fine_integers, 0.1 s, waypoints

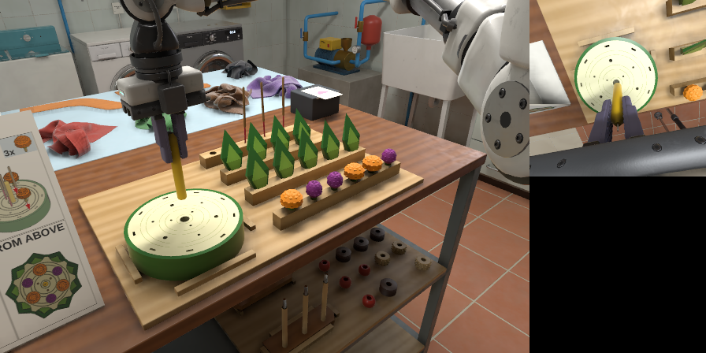R 665 181 1023, 0 -1 -100, -1 -100 1, 15. Base. Camera 153 367 1273, 71 -50 -50, -59 -81 -3
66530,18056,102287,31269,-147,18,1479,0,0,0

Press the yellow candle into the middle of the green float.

66338,18300,100287,31310,-147,-14,0,-54,10,-4
